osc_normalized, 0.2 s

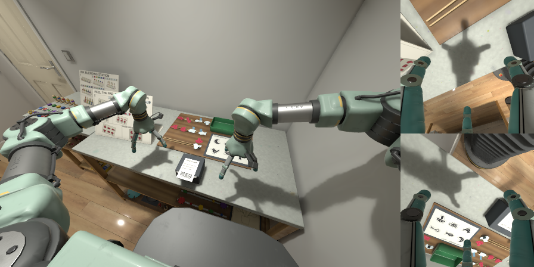R 452 -17 176, 0 0 -100, 0 100 0, 142, tips 0 -82 147, 71 41 147, -71 41 147. L 485 402 148, 0 0 -100, 0 -100 0, 142, tips 0 82 147, 71 -41 147, -71 -41 147. Base. Camera 107 26 632, 71 21 -67, 28 -96 0

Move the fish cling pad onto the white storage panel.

[-0.003, -0.003, -0.001, 0.000, 0.000, 0.000, -1.00, 0.000, 0.000, 0.000, 0.000, 0.000, 0.000, 0.000, 0.000, 0.000, 0.003, -0.001, 0.002, 0.000, 0.000, 0.000, -1.00, 0.000, 0.000, 0.000, 0.000, 0.000, 0.000, 0.000, 0.000, 0.000, 0.000, 0.000, 0.000]
